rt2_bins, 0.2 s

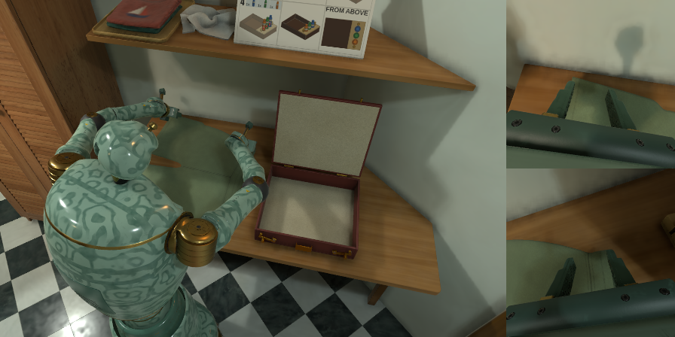R 735 -15 56, 69 17 -71, 24 -97 -1, 50. L 747 411 46, 68 16 -72, 23 -97 -1, 50. Base. Camera -253 -600 1184, 58 32 -75, 50 -87 1

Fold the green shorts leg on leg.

0 129 128 127 128 128 128 139 129 128 127 128 128 128 139 128 128 128
